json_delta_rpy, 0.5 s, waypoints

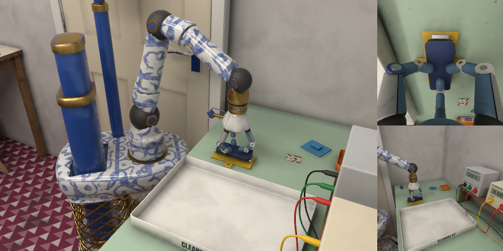R 345 -223 35, 0 -1 -100, 92 39 -1, 27, tips 0 -22 131, 18 11 131, -18 11 131. Base. Camera 53 -1119 698, 13 84 -52, 99 -16 -1

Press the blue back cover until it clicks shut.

{"arm": {"position": {"x": -0.5, "y": -0.1, "z": -14.3}, "grip": 0.26, "thumb": {"thumb_x": 0.0, "thumb_y": -3.0, "thumb_z": 3.7}, "index": {"index_x": 5.3, "index_y": 2.8, "index_z": 4.7}, "middle": {"middle_x": -6.0, "middle_y": 2.3, "middle_z": 3.8}}, "base": {"forward": -0.1, "left": 0.0, "turn_left": 0.0}}
